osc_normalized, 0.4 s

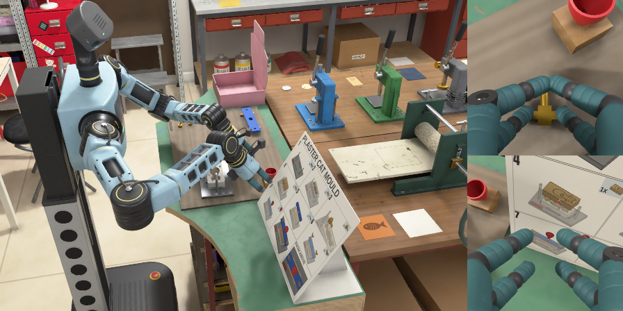R 518 -276 1008, 54 20 -82, 34 -94 0, 21, tips 19 -18 131, 19 18 131, -19 18 131, -19 -19 131. L 536 -23 889, 49 -29 -82, -51 -86 0, 0, tips 19 9 127, 19 -2 125, -19 -19 131, -19 19 131. Base. Camera 237 -1409 1903, 14 81 -57, 98 -19 -2

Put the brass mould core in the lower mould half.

[0.000, 0.000, 0.000, 0.000, 0.000, 0.000, 0.63, 0.000, 0.000, 0.000, 0.000, 0.000, 0.000, 0.000, 0.000, 0.000, 0.000, 0.000, 0.000, -0.002, 0.004, 0.194, 0.000, 0.000, 0.000, 0.69, 0.000, 0.077, 0.032, 0.000, -0.109, 0.046, 0.000, -0.111, 0.057, 0.000, 0.115, 0.057, 0.000, 0.000, 0.000]
